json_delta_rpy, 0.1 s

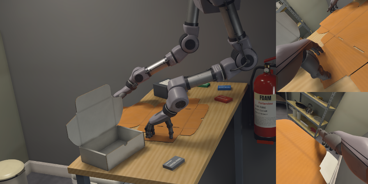R 489 -225 833, 8 18 -98, 99 -14 6, 0, tips 65 96 80, 24 80 105, 5 84 111, -14 79 106, -33 69 92. L 296 190 867, -1 -6 -100, -87 50 -2, 75, tips 16 -1 124, 25 -91 125, 5 -92 126, -15 -91 122, -37 -91 108. Base. Camera 358 1825 1665, 1 -94 -34, -99 3 -11

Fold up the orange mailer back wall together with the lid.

{"right": {"position": {"x": -5.7, "y": 2.2, "z": -3.7}, "rotation": {"roll": 0.1, "pitch": 0.7, "yaw": -0.2}}, "left": {"position": {"x": 0.1, "y": 0.3, "z": 0.6}, "grip": 0.63, "thumb": {"thumb_x": -0.1, "thumb_y": -1.2, "thumb_z": -0.7}}}
